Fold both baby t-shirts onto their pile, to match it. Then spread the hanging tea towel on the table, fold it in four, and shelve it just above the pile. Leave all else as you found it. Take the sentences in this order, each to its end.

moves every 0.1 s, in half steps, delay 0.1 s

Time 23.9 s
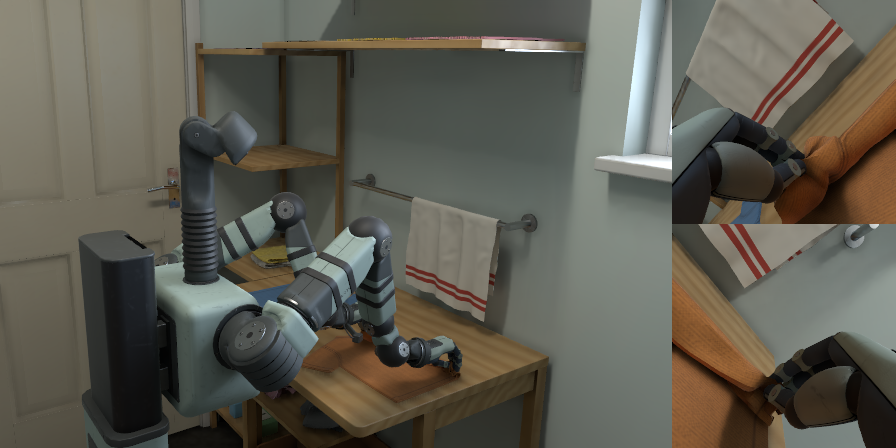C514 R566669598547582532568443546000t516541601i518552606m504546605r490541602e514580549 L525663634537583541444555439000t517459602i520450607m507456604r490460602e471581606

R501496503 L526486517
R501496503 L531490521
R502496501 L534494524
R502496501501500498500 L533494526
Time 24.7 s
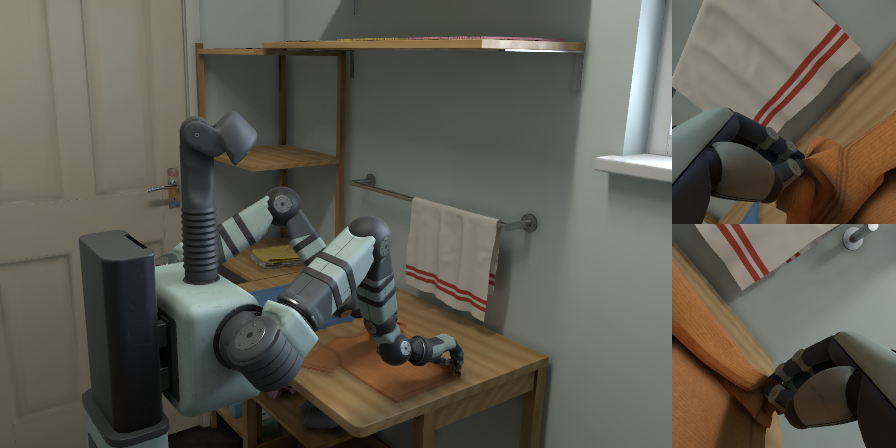C514 R567668599548582532567442546000t516541601i518552606m504546605r490541602e513580549 L536660641538583540442555440000t517459602i520450607m507456604r490460602e468579612

L486516491503496497500
R498502499 L486516491503496497500
L486514491
R498500499 L488512492
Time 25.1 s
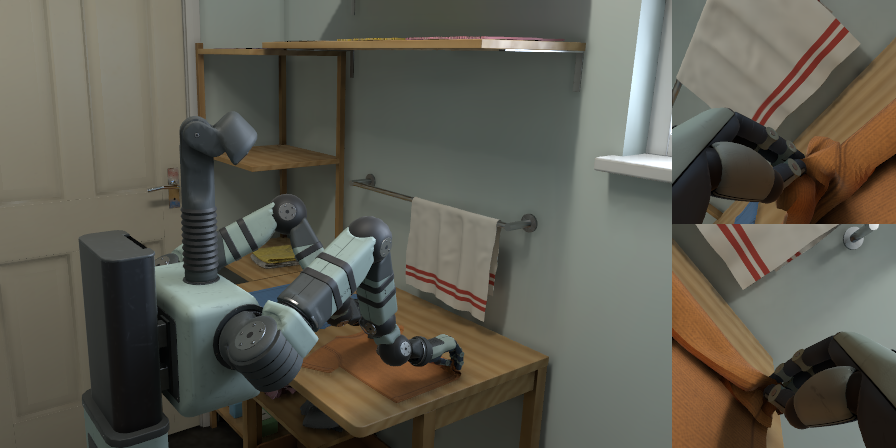C514 R567669599548582532568443546000t516541601i518552606m504546605r490541602e514580549 L533664640538582543445557439000t517459602i520450607m507456604r490460602e471583610

R498500499 L490512492500498500500
R498502499 L491512495
R498502499 L493510496500498500500
L493506496
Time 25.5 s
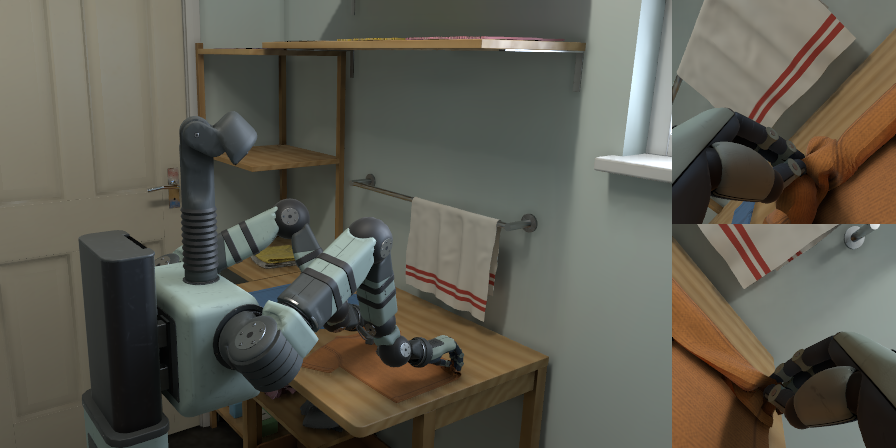C514 R567669599548582532568443546000t516541601i518552606m504546605r490541602e514581549 L532667638538582543446557438000t517459602i520450607m507456604r490460602e472586609

hold
hold
L498500499
R498500499
hold
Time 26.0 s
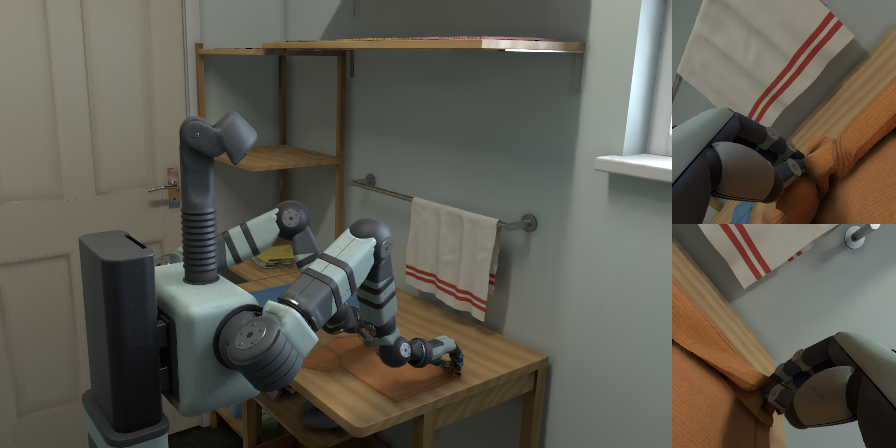C514 R567670599548582532568442546000t516541601i518552606m504546605r490541602e514581550 L531668638537582543446557438000t517459602i520450607m507456604r490460602e473586608

hold
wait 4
R498498499499500504500t502526483i498474488m500490494r500501500 L496498499497500503500t501473483i496527487
R498496499496500507500t500513494i499483494m500495498r499504500 L496498499494500506500t498486493i497518492m498505497r499497500
R497496497493500508500t498495502i499494498m500502500r500507500 L496498501491502508500t496505501i498505497m498497500r499490501
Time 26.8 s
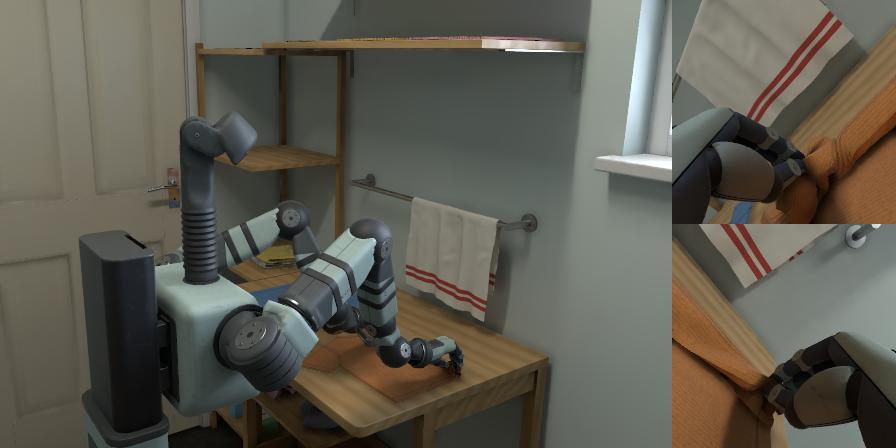C514 R567670599547582532568443546000t516541601i518552606m503546605r490541602e514581549 L531668638537583543446556438000t517459602i520450607m507456604r490460602e473586609

R496498499492500510500t497490503i499497499 L496498501491502508500t495509503i498504498m497497501r500493500
R498496499491500514500t496485503i499500499m501506500r500508500 L496498499490502509500t495514503i499501498m498493501r500492500
R498496499491500514500t497489502i500499499m501503500r500503500 L498498499488504511500t495511502i499502498m498494501r500498500
R497496497491502514500t499493501i500503500m500505501r500505500 L498498499485504512500t498509501i500496500m499493501r500495500
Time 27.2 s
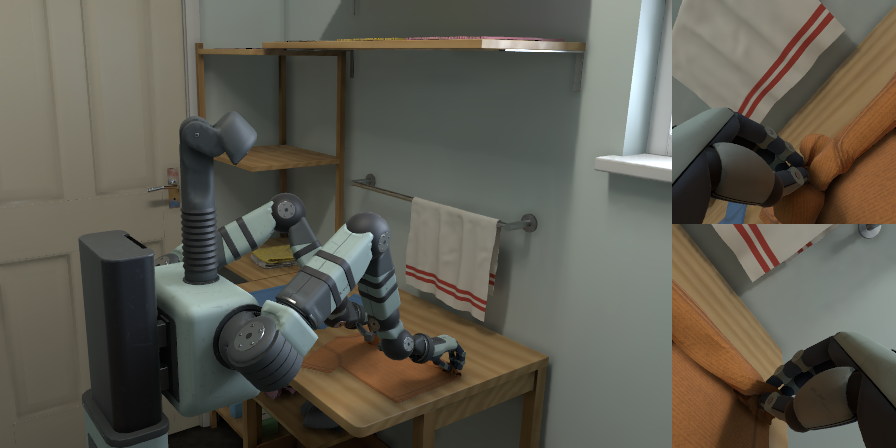C514 R566670599540587527572452550004t513532604i517549605m503548605r490548602e513577548 L531668638532587537442549435002t514467604i518452605m504453605r489452602e470582612

R497498497490502516500t500499500i500501500m500501500r500501500 L496498499485504512500t500501500i500498500m500499500r500499500
R498496499490500516500t500498499i500505500m500504500r500505500 L496496499487504513500t501502500i500495501m500497500r500496500
R498496499490500516500t500500499i500501500m500501500r500501500 L496498499487504513500t501500500i500498501m501500500r500498500
R497498497490500516500t500497500i500504500m500504500r500504500 L498498499487502513500t500504500i500495501m500496500r500495500
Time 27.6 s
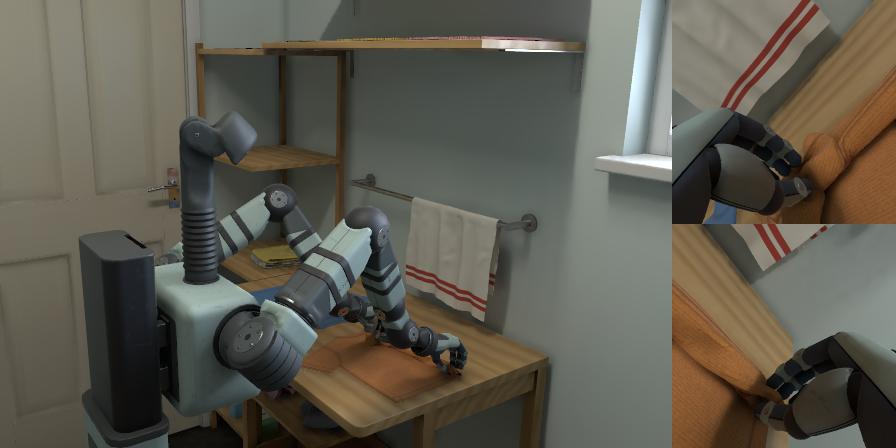C514 R566669599530593521577463552013t512526605i517552605m504552605r490552602e512574545 L530668637525593527436537433013t512474605i517449605m503448605r489449602e465578617

R496498499491500514500t500498500i500502500m500502500r500502500 L498498499487502513500t500501500i500499500m500499500r500499500
R498496499492500512500t500495500i500505500m500505500r500505500 L496498499488502511500t500504500i500496500m500496500r500496500
R498496499492500512500t500498500i500502500m500501500r500501500 L496498499489504509500t500500499i500500499m500499500r501500500
R499498497492500510500t500496500i500504500m500504500r500504500 L498498499491504508500t500503500i500497500m500497500r500496500
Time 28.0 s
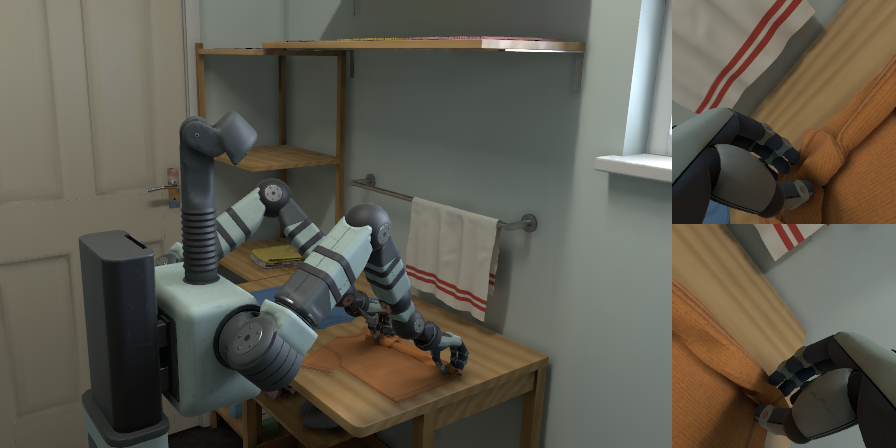C514 R565669598522597515580474554018t512524604i517555605m504555605r490555602e512572543 L530668637518597519432526431018t512476605i517446606m503446605r489446602e461576621

R497498497495500509500t500494500i500506500m500506500r500506500 L498498499494502506500t500506500i500494500m500494500r500494500
Rt500490500i500509500m500509500r500510500 L498498499494500504500t500509500i500490500m500491500r500491500
R498498499499500502500t500490500i500509500m500509500r500509500 L498498499497500501500t500511500i500489500m500489500r500489500
L498498499
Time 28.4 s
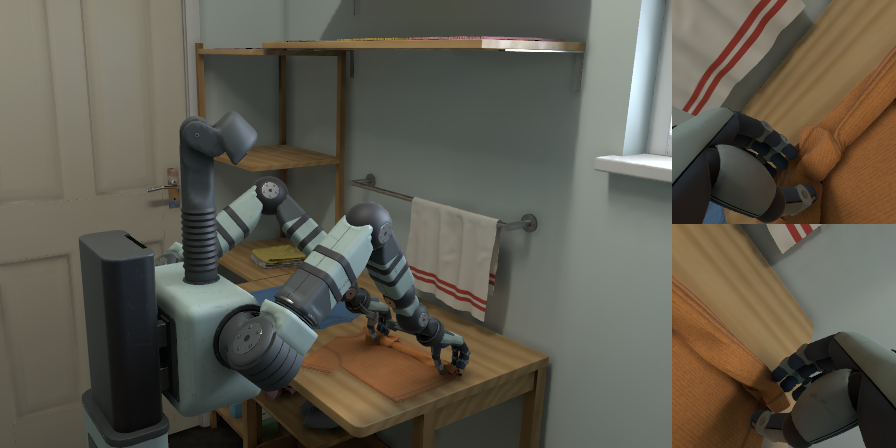C514 R565669598515598510581482556032t512517604i518562605m504562605r490563602e513572542 L530668637512598512429517431029t512481605i518440606m503439605r489439602e459575623

hold
hold
hold
hold
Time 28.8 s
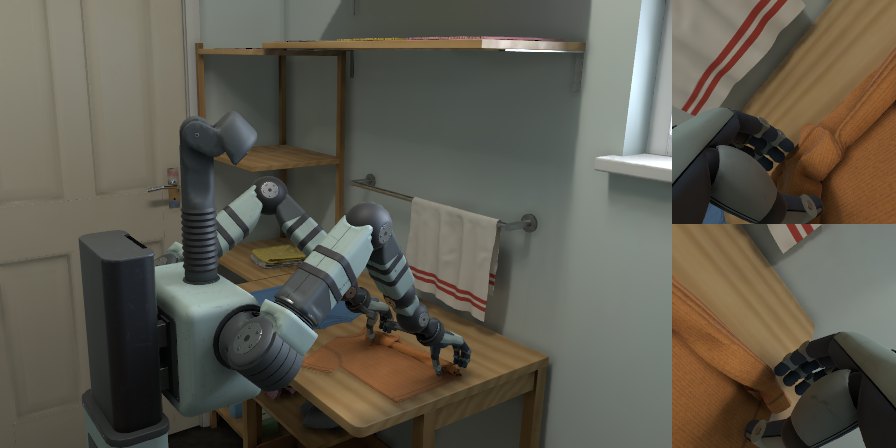C514 R565669598514598510581483556045t512510604i518568605m504568605r490568602e513572542 L530668637513598512429517431045t512489605i518432605m503432605r490431602e459575624

hold
L497500501
hold
hold
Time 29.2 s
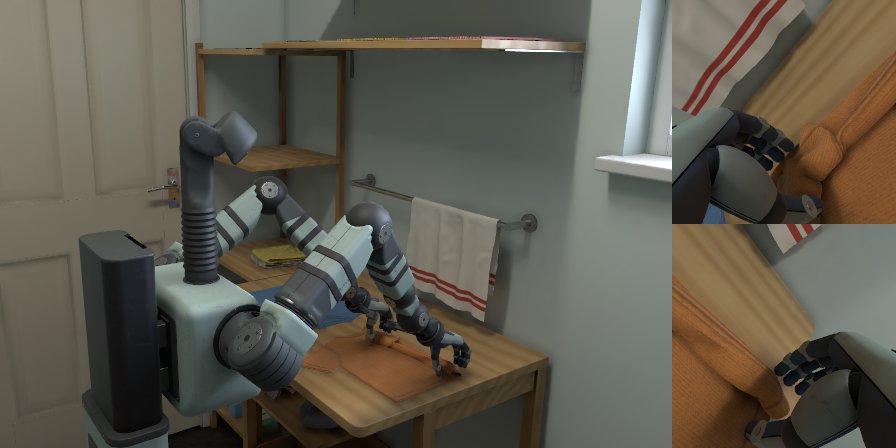C514 R565669598514598510581482556045t512510604i518568605m504568605r490568602e513572542 L530668637513598512429517431045t512489605i518432605m503432605r490431602e459575624

hold
hold
hold
hold
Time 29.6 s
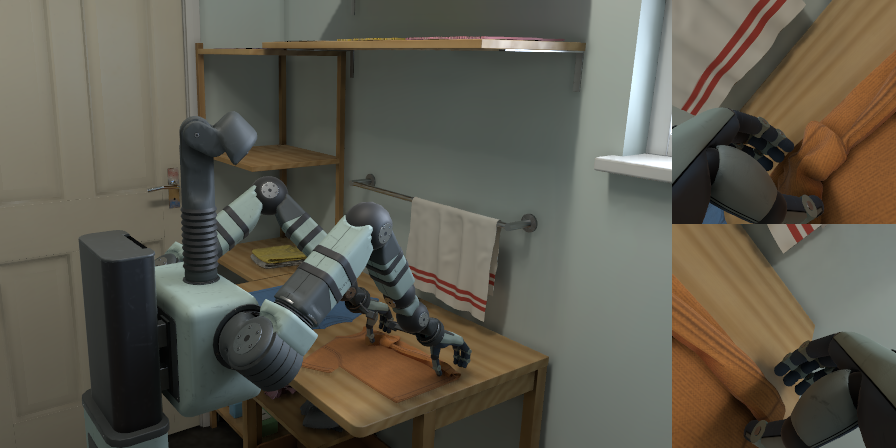C514 R565669598514598510581482556045t512510604i518568605m504568605r490568602e513572542 L529668637513598512429517431045t512489605i518432605m503432605r490431602e459575624

R500496500492500510500 L513498498492506510500
R500494500487502521500 L527498496485512520500
R500494500483502524500 L531496496481514523500
R500498500483500524500 L527498496481514523500
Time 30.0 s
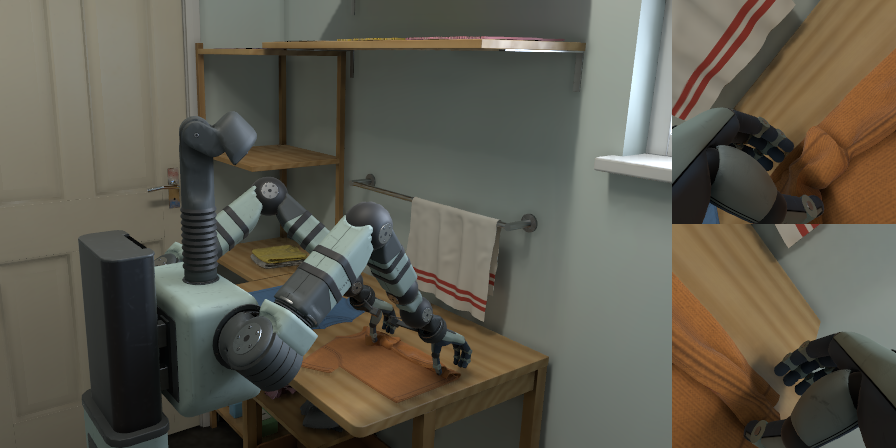C514 R564669598507600505582491556045t512510604i518568605m504568605r490568602e513572541 L532668637506600506426509434045t512489605i518432605m503432605r490431602e459576625

R500498500483500524500 L520498498481514523500
R498498499483500524500 L513498498482514521500
R496500499488500517500 L507500498487510514500
R496502499495500509500 L503504499494506506500
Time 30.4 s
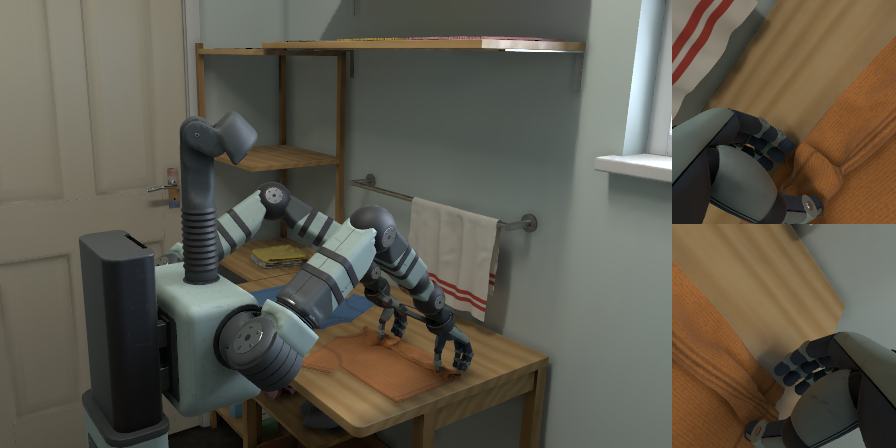C514 R564668598490599493582513556045t512510604i518568605m504568605r490568602e515574542 L536668636489599493420487442045t512489605i518432605m503432605r490431602e461580625

R497506497 L498508499497502501500
R497510497 L494512498
R497510497 L494510498
R495506496 L497508497
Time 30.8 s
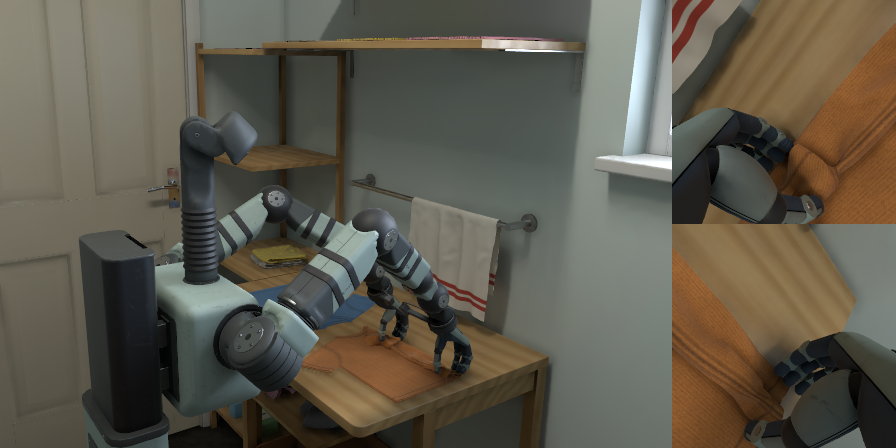C514 R564670597486598490581517555045t512510604i518568605m504568605r490568602e515575542 L537669636486598490419483445045t512489605i518432605m503432605r490431602e462581626

R495500496 L495502496
R495498496 L493500496
R493498496 L493498496
R491498495 L491498495
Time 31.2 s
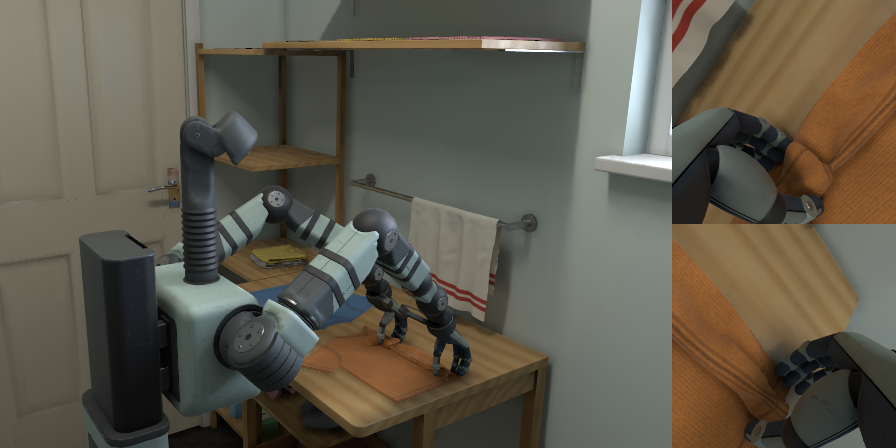C514 R563671597486598490581517555045t512510604i518568605m504568605r490568602e515575542 L536671635486599490419483445045t512489605i518432605m503432605r490431602e462581626

R491498495 L487498494
R489500494 L486500491
R490500492 L486500491
R490498492 L486498491
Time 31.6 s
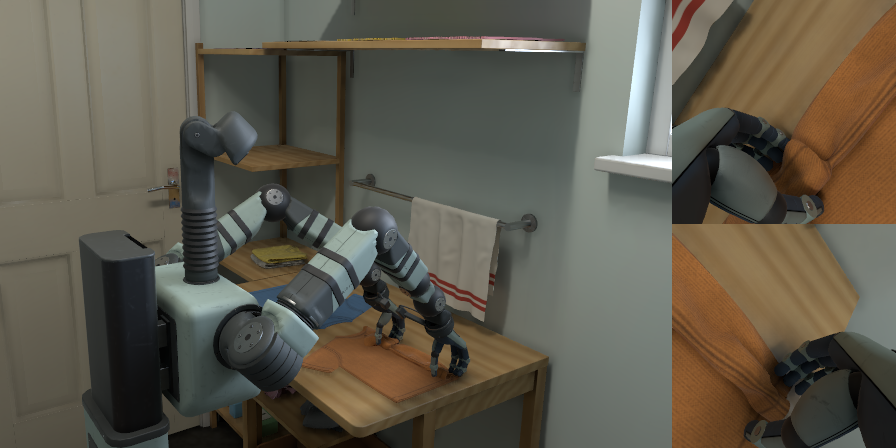C514 R561671596486599490581517555045t512510604i518568605m504568605r490568602e515574541 L534671634486599490419483445045t512489605i518432605m503432605r490431602e461580627

R488498492 L482498490
R486498493 L481498487
R486498491 L479500487
R486498491 L479500487
